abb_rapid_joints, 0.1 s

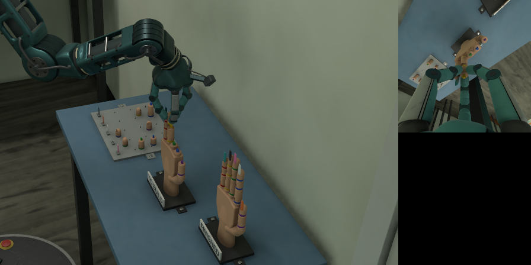R joints -2 26 93 31 -93 134, 546 69 238, 0 -1 -100, -55 -83 1, 10, tips 0 -13 152, 10 6 152, -12 7 152. Torso joints 811. Base. Camera 905 -1133 1088, -19 79 -58, 96 27 5
MoveAbsJ [-1.5,25.9,92.9,31.4,-92.7,134.0], vmax, fine, tool0;
g_MoveTo 9.7;
Set_thumb [0.0,-13.3,151.7];
Set_index [10.1,5.9,151.6];
Set_middle [-12.5,7.2,151.7];
Set_torso [811.1];
Set_base [0.0,0.0,0.0];

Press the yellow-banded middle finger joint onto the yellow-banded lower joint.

MoveAbsJ [-1.6,25.6,92.7,30.9,-91.7,134.9], vmax, fine, tool0;
g_MoveTo 13.2;
Set_thumb [0.0,8.0,139.5];
Set_index [-17.0,-9.7,131.1];
Set_middle [15.6,-5.8,131.7];
Set_base [0.3,0.0,0.0];
